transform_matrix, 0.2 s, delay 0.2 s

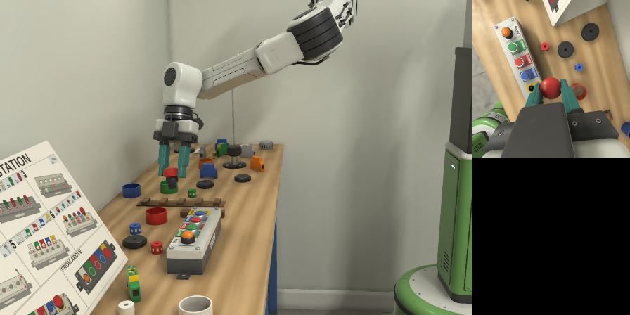R 726 333 153, 7 33 -94, 98 -19 1, 38. Base. Camera 435 1451 459, 12 -97 -23, -99 -12 -3
matrix: 0.181 0.981 0.072 0.726 0.923 -0.195 0.332 0.333 0.340 0.007 -0.940 0.153; gripper: 0.038
base: 0.000 0.000 0.000

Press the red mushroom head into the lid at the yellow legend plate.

matrix: 0.004 1.000 0.004 0.660 0.940 -0.005 0.342 0.330 0.342 0.003 -0.940 0.134; gripper: 0.028
